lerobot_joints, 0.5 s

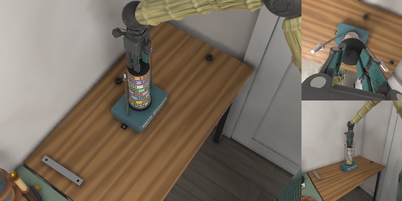R joints 150 7 -9 99 -2 -50 7, 750 -359 333, 0 -1 -100, -29 -96 1, 38. Torso joints 609. Camera 444 425 1458, 16 -49 -86, -95 -32 0
{"j1.pos": 149.5, "j2.pos": 6.8, "j3.pos": -8.8, "j4.pos": 98.6, "j5.pos": -2.3, "j6.pos": -50.1, "j7.pos": 7.4, "grip.pos": 34, "t1.pos": 609.1}

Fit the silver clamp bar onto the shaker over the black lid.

{"j1.pos": 144.2, "j2.pos": 5.3, "j3.pos": -6.7, "j4.pos": 88.0, "j5.pos": -0.9, "j6.pos": -55.6, "j7.pos": 8.9, "grip.pos": 39, "t1.pos": 609.0}
